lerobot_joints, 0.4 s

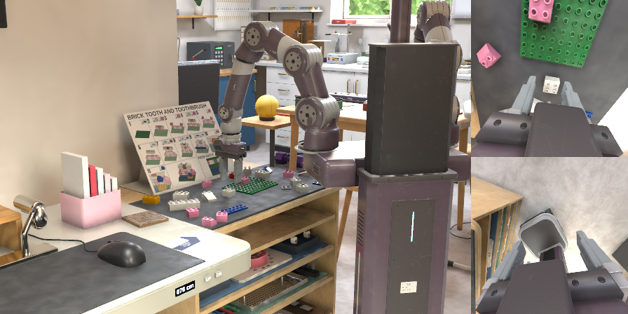R joints 10 -1 34 122 0 26 9, 313 -232 856, -1 0 -100, -33 -95 0, 94. L joints 42 20 34 107 2 19 -91, 307 407 784, 2 0 -100, -73 -68 -1, 48. Torso joints 613. Base. Camera -1666 717 1319, 96 -16 -23, -16 -99 0
{"right_j1.pos": 9.9, "right_j2.pos": -1.4, "right_j3.pos": 33.9, "right_j4.pos": 122.3, "right_j5.pos": 0.0, "right_j6.pos": 25.5, "right_j7.pos": 9.1, "right_grip.pos": 100, "left_j1.pos": 41.9, "left_j2.pos": 20.0, "left_j3.pos": 33.6, "left_j4.pos": 106.7, "left_j5.pos": 2.1, "left_j6.pos": 19.1, "left_j7.pos": -91.2, "left_grip.pos": 52, "t1.pos": 612.7, "forward.pos": 0.0, "left.pos": 0.0, "turn_left.pos": 0.0}

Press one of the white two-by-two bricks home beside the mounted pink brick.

{"right_j1.pos": 9.9, "right_j2.pos": -1.5, "right_j3.pos": 33.9, "right_j4.pos": 122.4, "right_j5.pos": -0.1, "right_j6.pos": 25.4, "right_j7.pos": 9.2, "right_grip.pos": 100, "left_j1.pos": 46.4, "left_j2.pos": 19.6, "left_j3.pos": 34.6, "left_j4.pos": 107.8, "left_j5.pos": 0.6, "left_j6.pos": 17.6, "left_j7.pos": -94.2, "left_grip.pos": 52, "t1.pos": 612.7, "forward.pos": 0.0, "left.pos": 0.0, "turn_left.pos": 0.0}
